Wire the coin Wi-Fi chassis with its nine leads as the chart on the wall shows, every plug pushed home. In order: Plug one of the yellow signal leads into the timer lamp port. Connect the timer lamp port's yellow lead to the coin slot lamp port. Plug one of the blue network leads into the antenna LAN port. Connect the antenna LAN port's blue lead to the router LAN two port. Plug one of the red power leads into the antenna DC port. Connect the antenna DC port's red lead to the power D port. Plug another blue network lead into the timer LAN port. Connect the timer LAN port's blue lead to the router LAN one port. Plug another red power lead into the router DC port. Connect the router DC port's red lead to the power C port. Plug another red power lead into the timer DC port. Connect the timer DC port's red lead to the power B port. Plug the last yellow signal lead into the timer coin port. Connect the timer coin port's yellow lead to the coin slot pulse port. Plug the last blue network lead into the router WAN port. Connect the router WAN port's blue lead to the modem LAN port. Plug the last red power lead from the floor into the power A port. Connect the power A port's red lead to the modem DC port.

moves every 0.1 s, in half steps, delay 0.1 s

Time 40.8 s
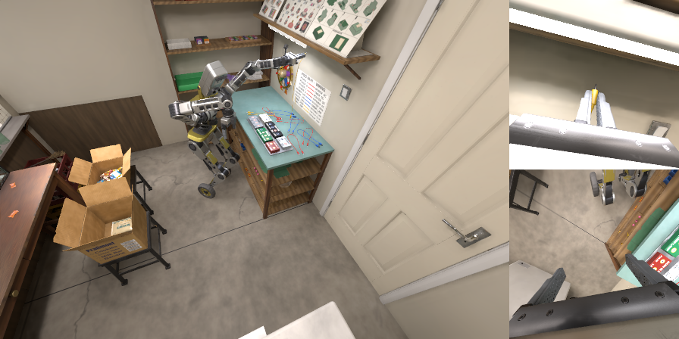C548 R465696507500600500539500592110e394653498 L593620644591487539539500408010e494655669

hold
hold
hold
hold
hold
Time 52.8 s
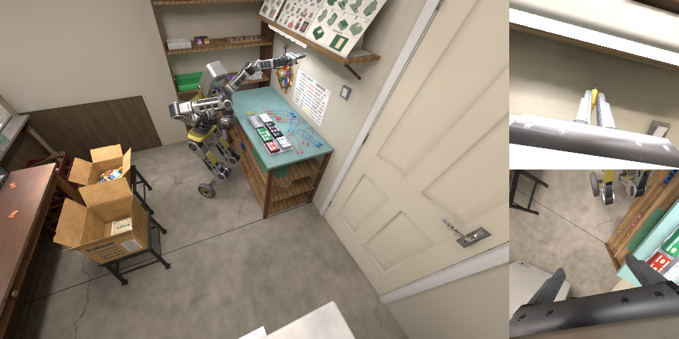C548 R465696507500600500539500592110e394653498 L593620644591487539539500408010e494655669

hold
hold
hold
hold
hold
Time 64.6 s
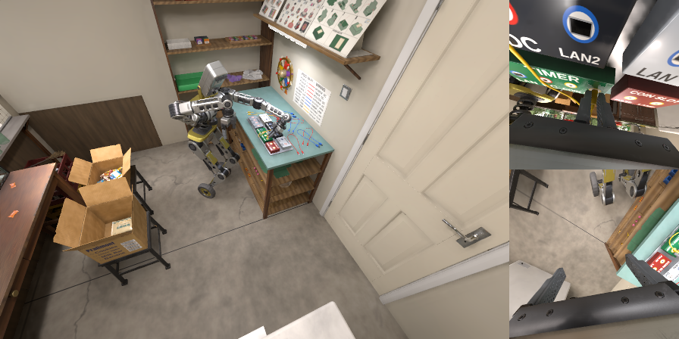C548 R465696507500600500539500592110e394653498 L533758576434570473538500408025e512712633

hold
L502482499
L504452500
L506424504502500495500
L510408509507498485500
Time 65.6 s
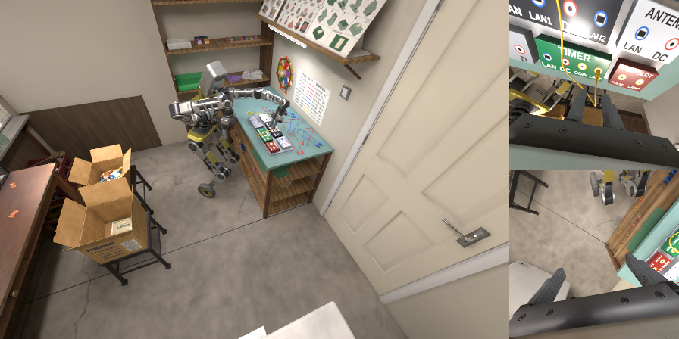C548 R465696507500600500539500592110e394653498 L538735581467593484544500410028e514691648

L536496546528486449500
L548496565529484451500
L560498582529482453500
L569498594529478457500
L572498601525478465500
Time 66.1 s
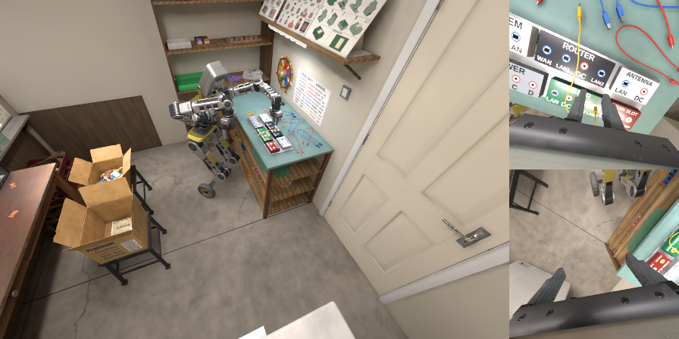C548 R465696507500600500539500592110e394653498 L550734595510599507555500417028e512683656

L573500605525478469500
L573504605526478471500
L569512600529476470500
L563524594535476468500
L551544573538478469500
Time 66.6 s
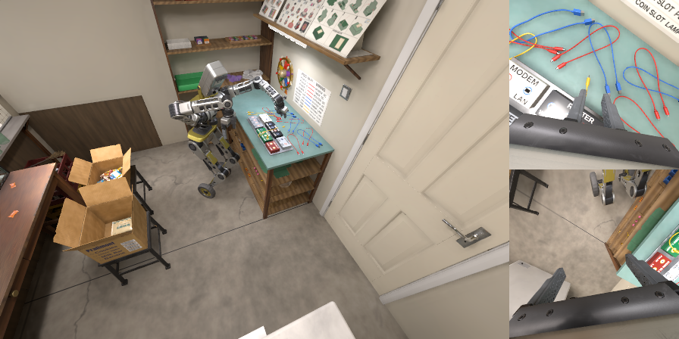C548 R465696507500600500539500592110e394653498 L570735624535587536572500431028e511682664

L531566544536482472500
L514574520528488479500e511536455
L505568507
L501548502503500497500
L498522501
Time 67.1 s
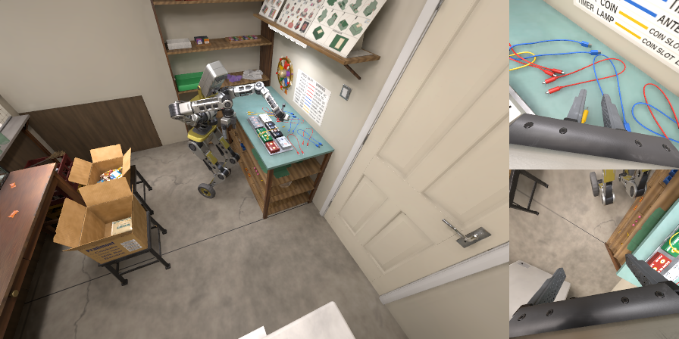C548 R465696507500600500539500592110e394653498 L578751635544565562581500442028e514691656

hold
L499500498
hold
hold
L493506494492506507500
L490510489482510515500
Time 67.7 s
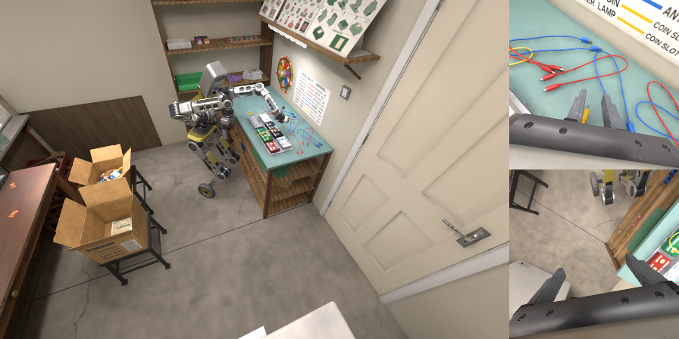C548 R465696507500600500539500592110e394653498 L577754635545564562581500441028e514692656

L487510488478512517500
L487514488479512518500
L487522488479512518500
L488532490481512518500
L492544495487508511500
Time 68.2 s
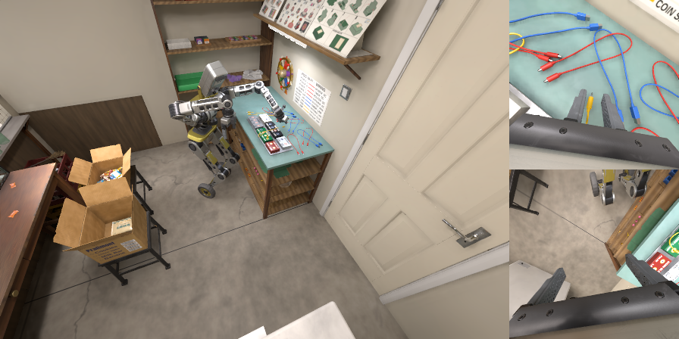C548 R465696507500600500539500592110e394653498 L574758632539581544574500433028e513692664

L497548497
L500534500
L500518500
hold
L500504500
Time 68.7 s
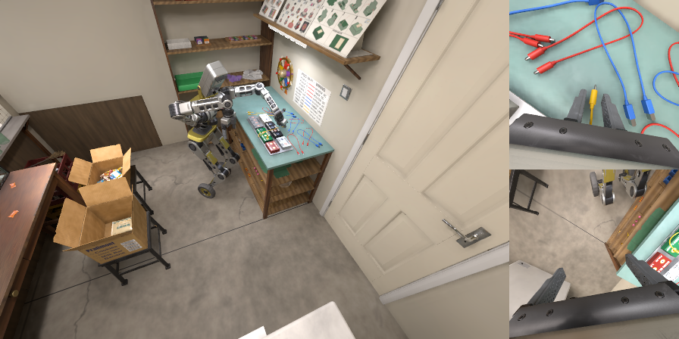C548 R465696507500600500539500592110e394653498 L573768631537585538572500430028e514696666

L500502500500500500472
hold
hold
hold
hold
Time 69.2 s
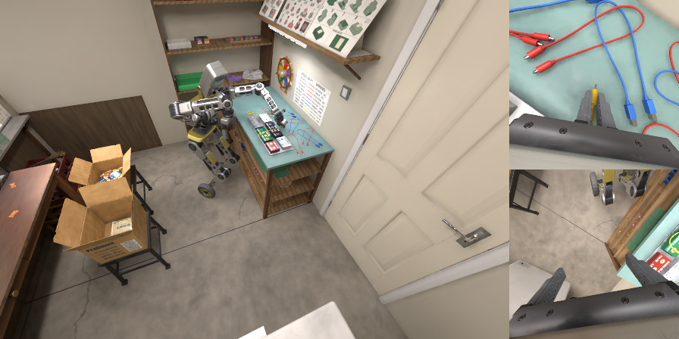C548 R465696507500600500539500592110e394653498 L573768631537585538572500430010e514696666

hold
L498468501
L497436503499500503500
L488414509494500507500
L480406516489500510500
L472398523485500516500e476452550
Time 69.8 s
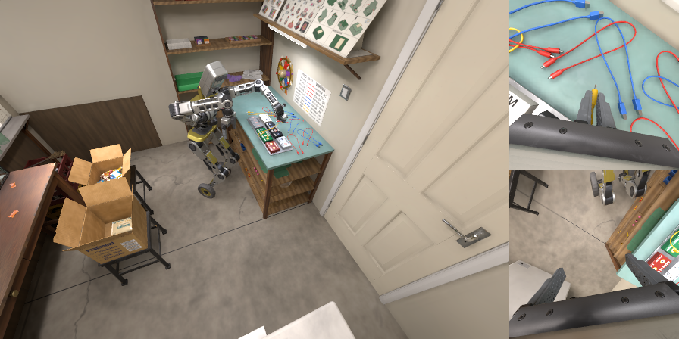C548 R465696507500600500539500592110e394653498 L571754633534587535571500430010e512691670

L464402530480500520500
L448420543472500528500
L434442557465502537500
L426464564460502542500
L422484565458500543500
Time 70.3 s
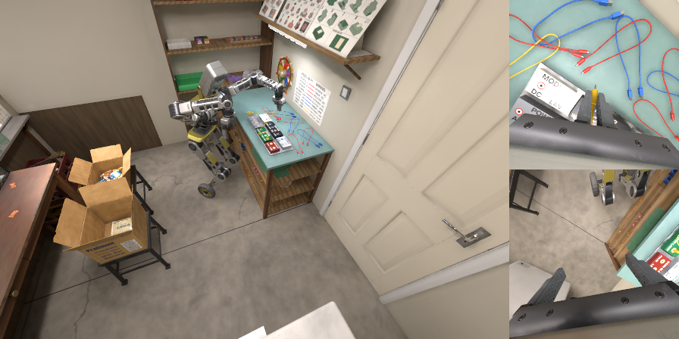C548 R465696507500600500539500592110e394653498 L557732644511599510571500429010e503684689

L420494566458500543500
L420498566457500544500
L420500566457500546500
L422500565459502545500
L429500561461502540500
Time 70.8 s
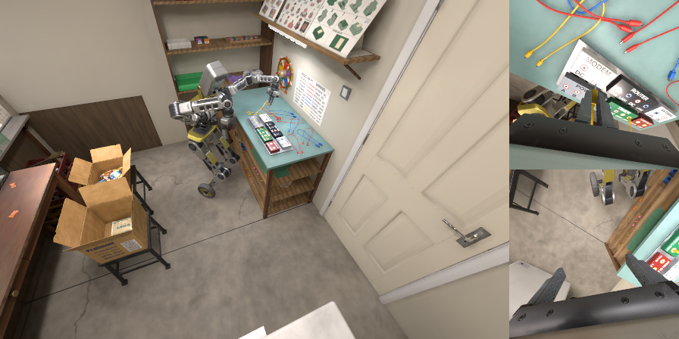C548 R465696507500600500539500592110e394653498 L535730663471591471570500429010e490694709

L440498550468500533500
L464500530482500521500
hold
hold
L500500500500500500500
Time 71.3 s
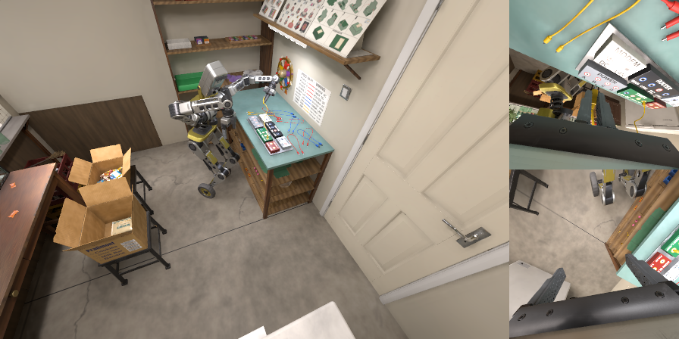C548 R465696507500600500539500592110e394653498 L525729671453576455570500429010e482699716

hold
hold
hold
hold
R500494500 L500494500e502492499
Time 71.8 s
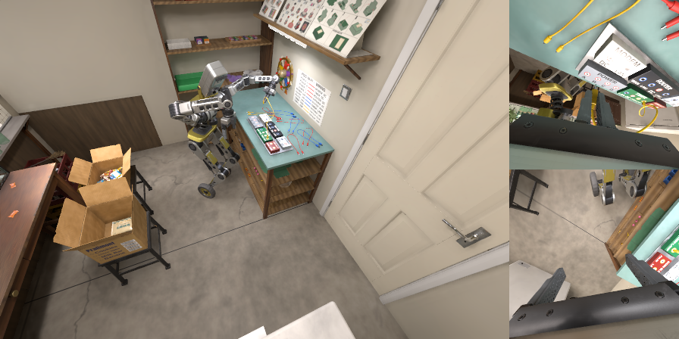C548 R465696507500600500539500592110e394653498 L525729671454576455570500429010e482699716

R500480500e500480500 L500482500e500476500
R500466500e500466500 L500466500e500462500
R500454500e501458502 L500452500e502456499
R500448500e501456502 L500448500e502456499
R500450500e501456502 L500452500e502458499
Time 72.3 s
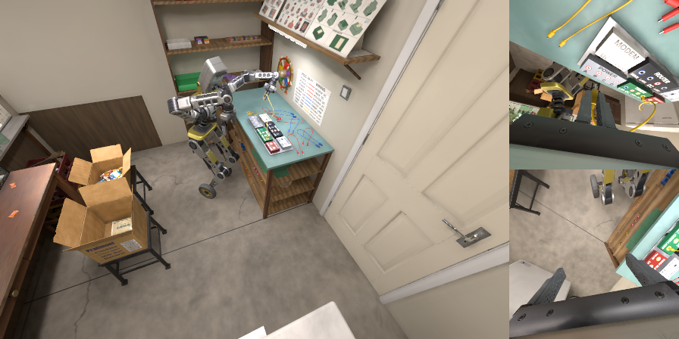C548 R465687507500600500539500592110e394646498 L525721671454576455570500429010e482692716

R500458500e500458500 L500458500e500458500
R500462500e500460500 L500460500e500458500
R500466500e499462498 L500464500e500462500
R500474500e499464496 L500474500e498464501
L500490500
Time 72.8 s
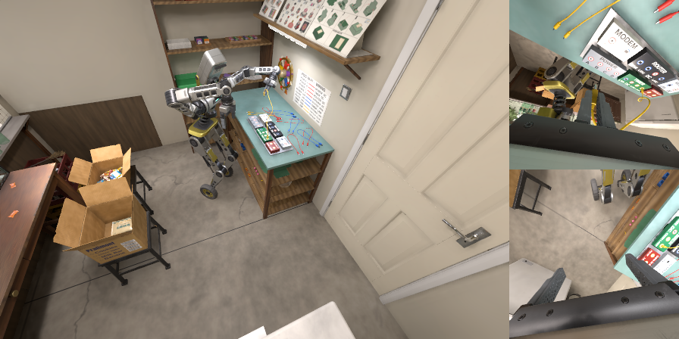C548 R465676507500600500539500592110e394634498 L525709671454576455570500429010e482681716

hold
hold
hold
hold
hold
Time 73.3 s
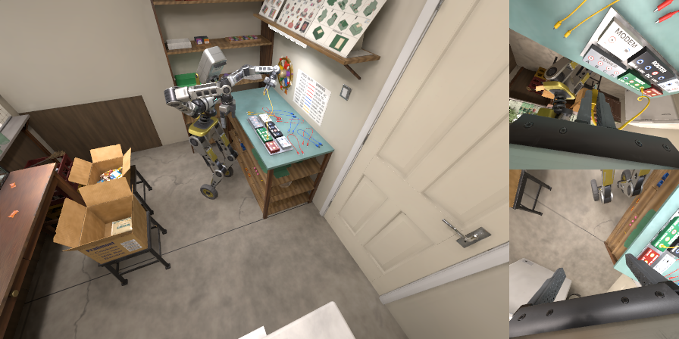C548 R465676507500600500539500592110e394632498 L525709671454576455570500429010e482678716

B500500493
B500500483
B500500471
R497500499 L501500497 B500500460
R497500499 B500500450
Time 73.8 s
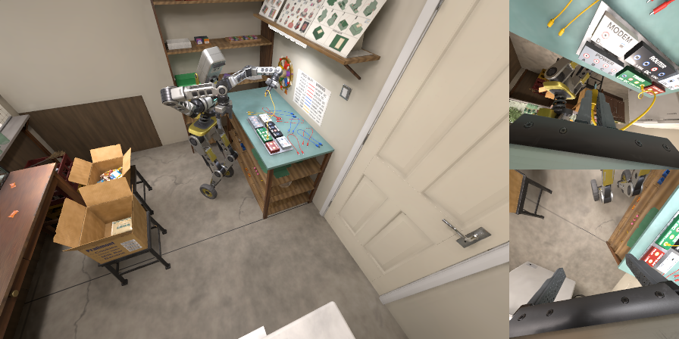C548 R456676503500600500547500589110e385632499 L530709661450576459564500423010e491678709

B500500442
B500500435
L499498498 B500500430
B500500426
R497500499 B500500424
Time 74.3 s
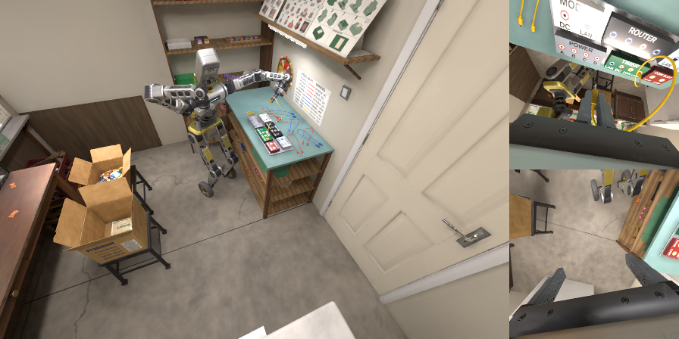C548 R431676494500600500565500576110e364632506 L539709632442576471545500411010e509678691

L500500500 B500500424
B500500426
B500500429
B500500434
B500500441
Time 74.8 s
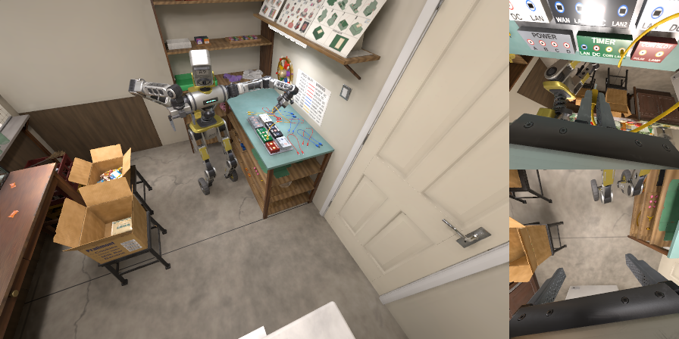C548 R397676492501600500584500554110e336632523 L540709594436576489518500402010e529678658

R503500501 B500500449
B500500459
L501500502 B500500469
B500500481
R502498499 L501500502 B501500492
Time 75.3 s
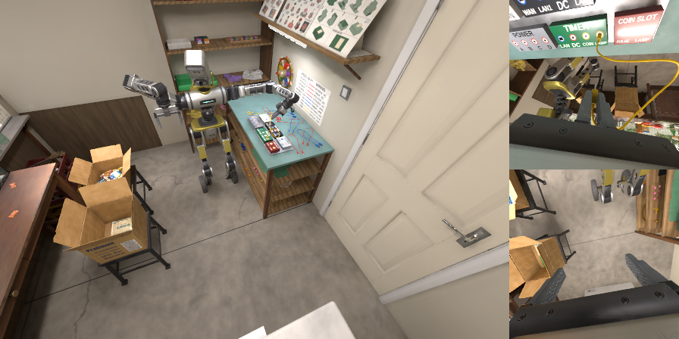C548 R379676495501600500592500540110e322632537 L536709572435576499501500400010e536678635

B508500499
R502500499 B523500500
B538500500
L502502495 B546500500
B546500500
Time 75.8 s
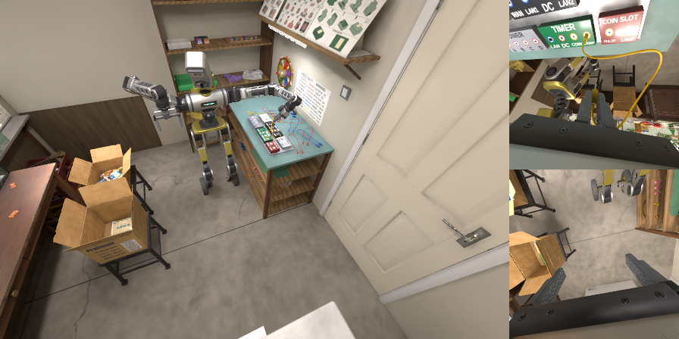C548 R383675484500600500592500539110e325632530 L541709561435576499501500400010e539678625

B537500500
B522500500
hold
hold
hold
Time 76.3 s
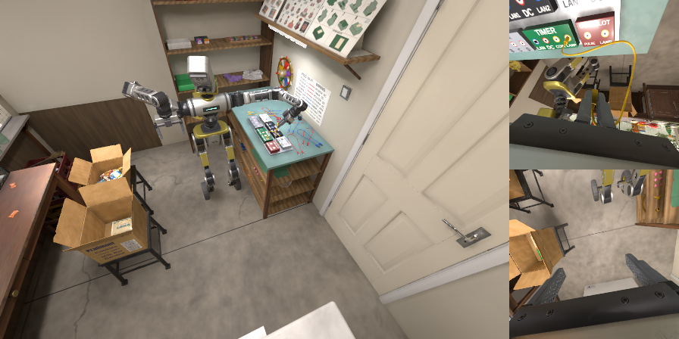C548 R388676472500600500592500539110e331632514 L546709548435576500501500400010e546678610

hold
hold
hold
hold
L499526498500514500500
L498552494500528500500
